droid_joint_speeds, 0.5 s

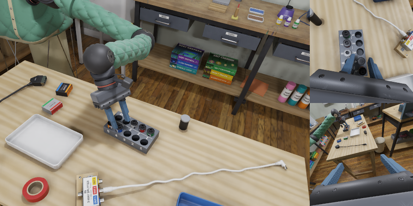R joints 112 48 -103 105 -35 37 -45, 782 -40 217, 12 87 -47, 99 -16 -5, 110. L joints 35 74 -13 94 -128 98 57, 717 819 72, 27 40 -88, 83 -56 0, 39. Torso joints 471. Camera 1188 971 634, -72 -8 -69, -20 97 10

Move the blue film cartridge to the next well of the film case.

[0.00, 0.00, 0.00, 0.00, 0.00, 0.00, 0.00, 0.00, -0.01, -0.01, 0.00, 0.00, -0.01, -0.01, 0.01, 0.64, 0.000]
